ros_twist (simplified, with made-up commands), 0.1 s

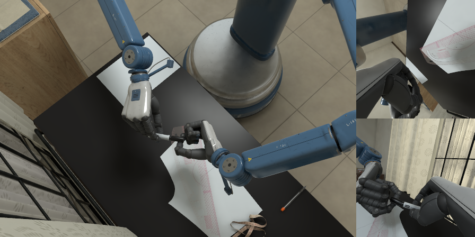R 731 234 183, 11 64 -76, 77 42 47, 0, tips 21 52 176, 23 83 178, 9 64 89, -15 60 80, -31 59 72. L 701 292 173, 59 -73 -35, 79 43 44, 0, tips 28 -58 150, 27 -72 153, 9 -64 88, -14 -61 79, -31 -59 72. Camera 894 559 1394, -20 -25 -95, -74 67 -2

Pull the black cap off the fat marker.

right_twist: {linear: {x: 0.000, y: 0.000, z: 0.000}, angular: {x: 0.00, y: 0.00, z: 0.00}}
right_gripper: {position: 0.000}
right_thumb: {thumb_x: 0.000, thumb_y: 0.000, thumb_z: 0.000}
right_index: {index_x: 0.000, index_y: 0.000, index_z: 0.000}
right_middle: {middle_x: 0.000, middle_y: 0.000, middle_z: 0.000}
right_ring: {ring_x: 0.000, ring_y: 0.000, ring_z: 0.000}
right_little: {little_x: 0.000, little_y: 0.000, little_z: 0.000}
left_twist: {linear: {x: -0.035, y: 0.072, z: -0.003}, angular: {x: 0.00, y: 0.00, z: 0.00}}
left_gripper: {position: 0.000}
left_thumb: {thumb_x: 0.000, thumb_y: 0.000, thumb_z: 0.000}
left_index: {index_x: 0.003, index_y: 0.009, index_z: -0.011}
left_middle: {middle_x: 0.000, middle_y: 0.000, middle_z: 0.000}
left_ring: {ring_x: 0.000, ring_y: 0.000, ring_z: 0.000}
left_little: {little_x: 0.000, little_y: 0.000, little_z: 0.000}
